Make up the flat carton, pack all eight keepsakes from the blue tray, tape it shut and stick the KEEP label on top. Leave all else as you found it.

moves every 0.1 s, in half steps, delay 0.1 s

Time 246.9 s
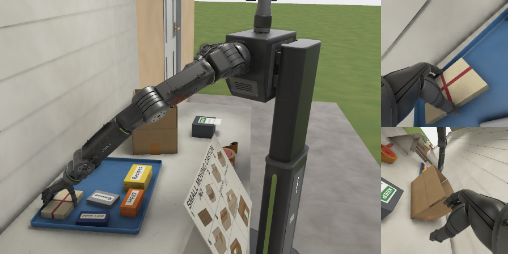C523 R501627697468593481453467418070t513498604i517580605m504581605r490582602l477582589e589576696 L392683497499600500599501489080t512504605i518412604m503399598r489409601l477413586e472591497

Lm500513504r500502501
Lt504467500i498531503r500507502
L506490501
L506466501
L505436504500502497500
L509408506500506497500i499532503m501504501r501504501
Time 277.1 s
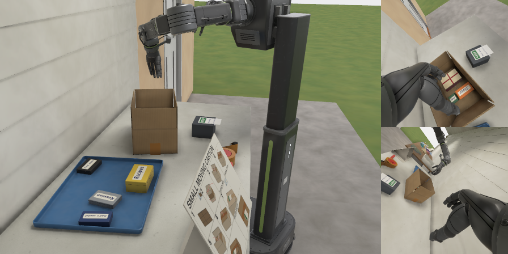C523 R511573771468593480454467418070t513498604i517580605m504581605r490582602l477582589e602535772 L467600623516593467505466406072t512503604i517418605m503419605r489418603l477418589e495533553

B497506500
B492517500
B486530500
B481540500
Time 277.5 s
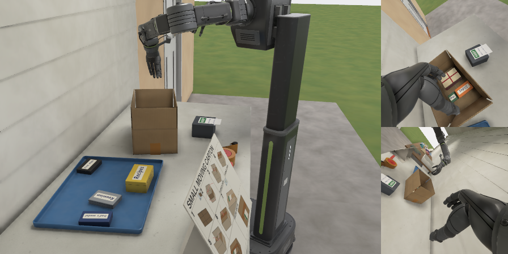C523 R511574767468592480454466418070t513498604i517580605m504581605r490582602l477582589e601535765 L466600618516593467505465406072t512503604i517418605m503419605r489418603l477418589e494533545

B476548500
B473554500
B472557499
B473557499
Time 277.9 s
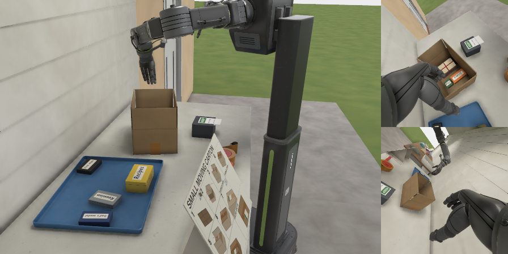C523 R506573739468593481454467418070t513498604i517580605m504581605r490582602l477582589e597535741 L462600591516593467505466406072t512503604i517418605m503419605r489418603l477418589e489533521

B474554500
B477548500
B481540500
B486529500
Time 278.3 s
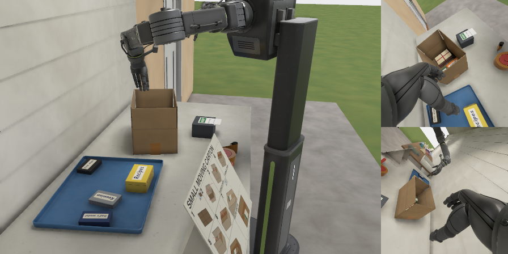C523 R502573716468593481454467418070t513498604i517580605m504581605r490582602l477582589e592535718 L457600568517593468505467406072t512503604i517418605m503419605r489418603l477418589e485533499

B492517500
hold
hold
hold
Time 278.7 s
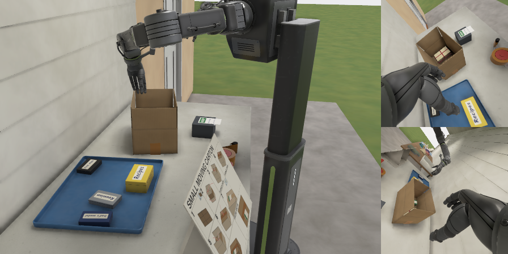C523 R501573712468593481454467418070t513498604i517580605m504581605r490582602l477582589e591535713 L456600564516593468505466406072t512503604i517418605m503419605r489418603l477418589e483533494

hold
hold
hold
hold
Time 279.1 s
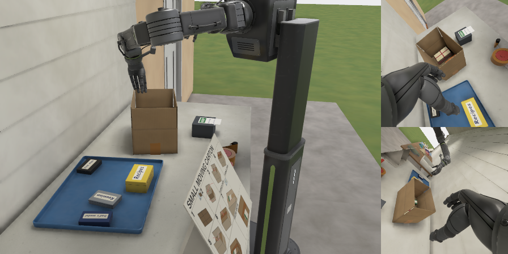C523 R501573713468593481454467418070t513498604i517580605m504581605r490582602l477582589e592535714 L457600564516593467505466406072t512503604i517418605m503419605r489418603l477418589e484533494

hold
hold
hold
hold
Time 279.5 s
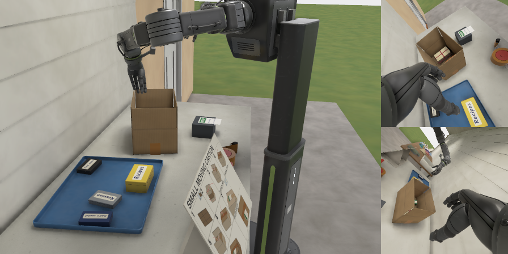C523 R501573713468593480454467418070t513498604i517580605m504581605r490582602l477582589e591535714 L456600565516593467505466406072t512503604i517418605m503419605r489418603l477418589e484533494

hold
hold
R502502499 L502502499
R502512499e496512501 L502512499e497514502
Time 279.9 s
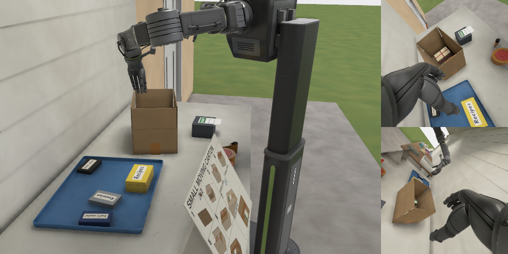C523 R501573713468593480454467418070t513498604i517580605m504581605r490582602l477582589e592535714 L457600564516593467505466406072t512503604i517418605m503419605r489418603l477418589e484533494

R502528499e497528500 L503526500e497530502
R502544499e497546500 L503544500e497546502
R503558500e497558500 L502558499e497554502
R503564500e497562500 L502566499e495558504
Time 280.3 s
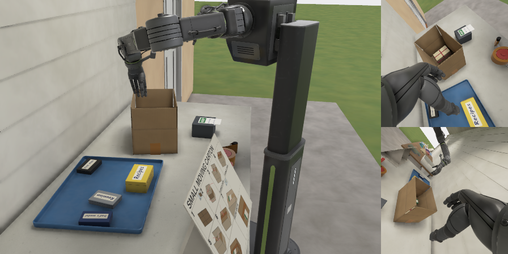C523 R501580713468593480454467418070t513498604i517580605m504581605r490582602l477582589e591541714 L457606565516593467505466406072t512503604i517418605m503419605r489418603l477418589e484539494

R503562498e497560500 L502562499e497558502
R503558498e497558500 L502558499e497558502
R503554498e497556500 L502554499e498556501
R502552499e497554500 L503552498e498556501
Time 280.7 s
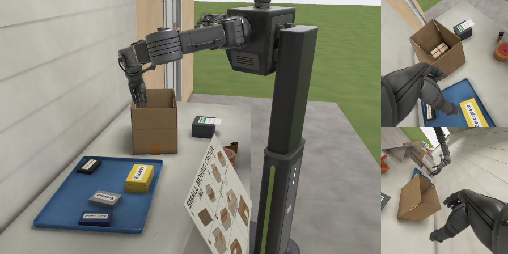C523 R501590713468593480454467418070t513498604i517580605m504581605r490582602l477582589e591551714 L456617564516593467505466406072t512503604i517418605m503419605r489418603l477418589e484548495

R502554499e496556501 L504554499e498556501
R502550499e496554501 L503550500e498556501
R502540499e497550500 L502540499e500552500
L502522499
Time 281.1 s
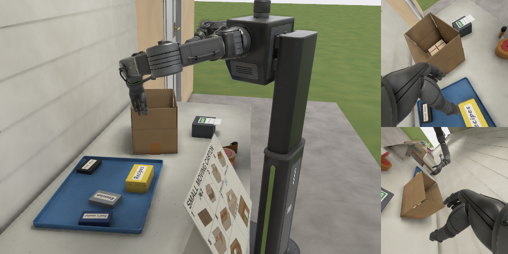C523 R501599713468593480454467418070t513498604i517580605m504581605r490582602l477582589e591560714 L457625565516593467505466406072t512503604i517418605m503419605r489418603l477418589e484557494

hold
hold
R504500499
hold
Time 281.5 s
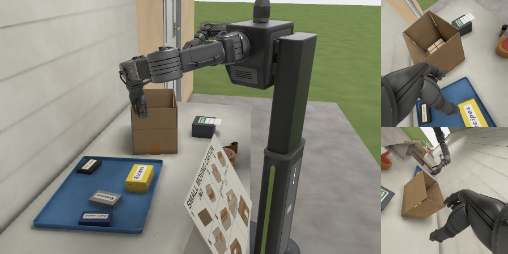C523 R501600713468593480454467418070t513498604i517580605m504581605r490582602l477582589e591561714 L457626564516593467505466406072t512503604i517418605m503419605r489418603l477418589e484559494

hold
hold
L498508494497492502500t500505500i500495500m500494501r500495500l500496498
L494518485492482503500t500510497i500490497m500489499r500489498l500491495
L486536471486464508500t500511496i500489496m500487497r500488497
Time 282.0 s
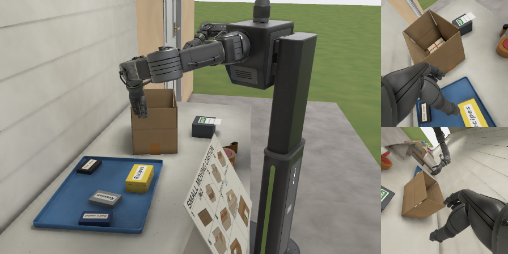C523 R501600713468593480454467418070t513498604i517580605m504581605r490582602l477582589e591561714 L456628564517593466509465407080t512509604i518413605m503413605r489413602l477414587e484559494

L480552455481448511500
L475564444480434517500m500496498l500496497
L473570438481428521500i500498499
L473570435485426523500
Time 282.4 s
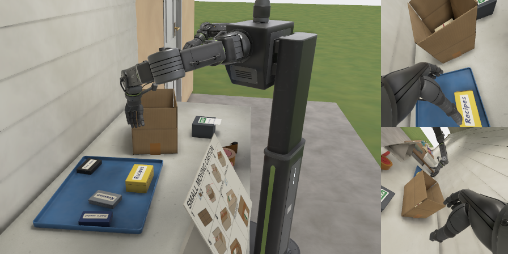C523 R501600713468593480454467418070t513498604i517580605m504581605r490582602l477582589e591561714 L452637556522590463541457420080t512515601i518406601m503405602r489405600l477408583e486560493

L478568435489428525500
L483564438495430528500t500501499
L488562442501434529500
L491558447505438528500
